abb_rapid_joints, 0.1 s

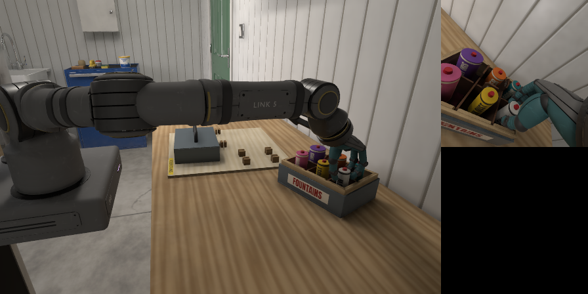R joints 49 81 80 58 -77 46 5, 681 -132 85, 5 7 -100, 100 6 5, 26, tips 12 19 104, 18 57 106, 4 57 105. Torso joints 520. Base. Camera 303 -577 370, 20 90 -39, 97 -23 -1
MoveAbsJ [48.9,80.9,80.0,57.7,-76.6,46.5,4.9], vmax, fine, tool0;
g_MoveTo 25.5;
Set_thumb [12.2,18.9,104.5];
Set_index [18.0,56.8,106.1];
Set_middle [3.7,57.3,105.4];
Set_torso [520.4];
Set_base [0.0,0.0,0.0];

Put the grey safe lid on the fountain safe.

g_MoveTo 31.1;
Set_thumb [12.3,17.0,104.5];
Set_index [18.0,61.8,105.1];
Set_middle [3.7,60.8,105.3];
Set_base [0.0,-0.2,0.0];
